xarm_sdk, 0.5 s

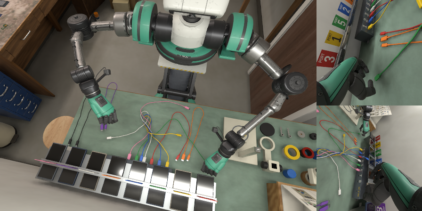R 480 -285 235, 34 -16 -93, 42 91 0, 12, tips 17 28 106, 17 66 108, 6 43 74, -10 41 66, -21 39 60. L 567 239 30, 32 24 -92, -65 76 -3, 12, tips 17 -28 107, 17 -66 108, 7 -44 75, -10 -40 66, -21 -39 59. Base. Camera 669 -9 909, -41 -9 -91, -20 98 0
right.set_servo_cartesian([479.7, -284.9, 235.3, 179.9, 22.1, 154.9])
right.set_gripper_position(103)
right.move_thumb(17.3, 28.1, 106.3)
right.move_index(17.3, 66.1, 107.6)
right.move_middle(6.4, 43.3, 74.2)
right.move_ring(-9.7, 40.7, 65.7)
right.move_little(-20.9, 38.8, 59.6)
left.set_servo_cartesian([567.5, 239.3, 29.5, -178.1, 23.4, -138.9])
left.set_gripper_position(108)
left.move_thumb(16.9, -27.7, 106.7)
left.move_index(17.3, -66.2, 107.8)
left.move_middle(6.7, -43.5, 74.6)
left.move_ring(-10.1, -40.2, 66.0)
left.move_little(-21.5, -38.9, 59.5)
base.move(0.0, 0.0, 0.0)

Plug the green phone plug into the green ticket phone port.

right.set_servo_cartesian([479.5, -284.9, 235.4, 179.9, 22.1, 154.9])
right.set_gripper_position(105)
right.move_thumb(17.1, 27.6, 106.1)
right.move_index(17.3, 66.9, 107.4)
right.move_middle(6.4, 43.3, 74.4)
right.move_ring(-9.7, 40.7, 64.9)
right.move_little(-20.7, 38.7, 59.6)
left.set_servo_cartesian([560.3, 238.0, -4.0, -178.1, 23.4, -139.0])
left.set_gripper_position(109)
left.move_thumb(16.9, -27.8, 106.4)
left.move_index(17.1, -66.5, 107.8)
left.move_middle(6.6, -43.6, 74.8)
left.move_ring(-10.1, -40.2, 66.2)
left.move_little(-21.0, -39.2, 59.0)
